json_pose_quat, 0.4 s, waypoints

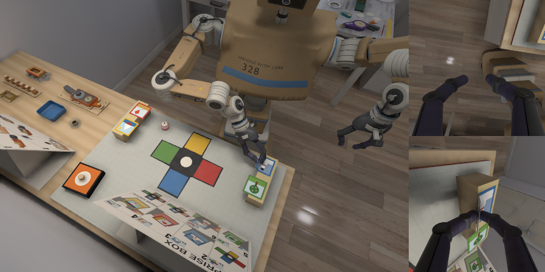R 428 42 85, 40 61 -68, 15 69 71, 0, tips 0 -6 146, 0 9 147. L 364 304 217, 0 0 -100, -3 -100 0, 28, tips 0 22 146, 0 -22 147. Base. Camera 844 -81 831, -53 -12 -84, -25 97 2
{"right": {"position": [0.428, 0.042, 0.085], "rotation": [0.160, 0.148, 0.906, 0.364], "gripper": 0.000, "thumb": [0.000, -0.006, 0.146], "index": [0.000, 0.009, 0.147]}, "left": {"position": [0.364, 0.304, 0.217], "rotation": [0.001, 1.000, -0.014, 0.002], "gripper": 0.028, "thumb": [0.000, 0.022, 0.146], "index": [0.000, -0.022, 0.147]}, "base": [0.000, 0.000, 0.000]}

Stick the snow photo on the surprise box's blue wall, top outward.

{"right": {"position": [0.429, 0.049, 0.129], "thumb": [0.000, 0.001, 0.143], "index": [0.000, 0.000, 0.142]}, "left": {"position": [0.364, 0.305, 0.217]}}
